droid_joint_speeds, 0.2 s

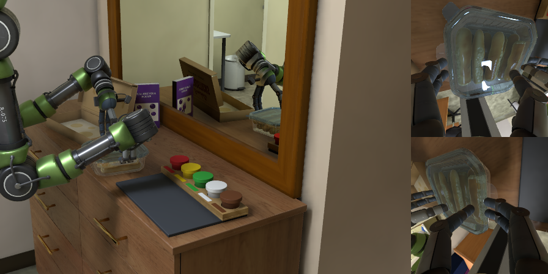R joints 23 -2 119 79 -105 113, 446 -178 976, 14 54 -83, -20 -81 -55, 17, tips 0 -18 146, 12 16 146, -12 16 146. L joints -18 16 106 60 -104 119, 479 -46 988, -7 -29 -96, -22 -93 30, 111, tips 0 65 146, 12 -64 147, -12 -64 146. Torso joints 641. Base. Camera -336 -1530 1588, 60 73 -34, 78 -63 2

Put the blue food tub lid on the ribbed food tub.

[0.00, 0.00, 0.00, 0.00, 0.00, 0.00, 0.99, 0.000, 0.000, 0.000, 0.000, 0.000, 0.000, 0.000, 0.000, 0.000, 0.00, 0.00, 0.00, 0.00, 0.00, 0.00, 0.23, 0.000, 0.000, 0.000, 0.000, 0.000, 0.000, 0.000, 0.000, 0.000, 0.000, 0.000, 0.000, 0.00]
